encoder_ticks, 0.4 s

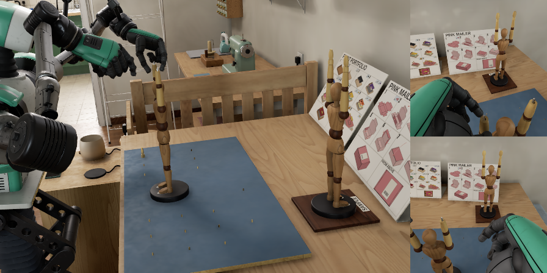R joints 101 59 -37 139 -88 102 -72, 335 -113 429, 20 54 -82, 94 -34 0, 47, tips 15 4 124, 15 89 125, 6 44 74, -10 41 66, -21 39 59. L joints 116 59 -75 124 88 -68 84, 437 53 395, 4 -57 -82, -100 -1 -4, 12, tips 15 -28 124, 15 -66 126, 6 -44 73, -10 -41 65, -22 -39 59. Torso joints 254. Base. Camera 385 -1270 679, 13 92 -36, 98 -16 -7
3202,2725,1629,3629,1041,3210,1232,47,15,4,124,15,89,125,6,44,74,-10,41,66,-21,39,59,3370,2720,1197,3462,3054,1279,3005,12,15,-28,124,15,-66,126,6,-44,73,-10,-41,65,-22,-39,59,254,0,0,2048

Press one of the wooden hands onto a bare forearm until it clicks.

3200,2726,1628,3631,1040,3208,1232,47,15,5,124,15,89,125,6,44,75,-10,41,66,-21,39,59,3381,2773,1199,3458,3099,1277,2945,12,15,-28,124,15,-66,126,6,-43,74,-10,-41,66,-22,-40,59,255,0,0,2048
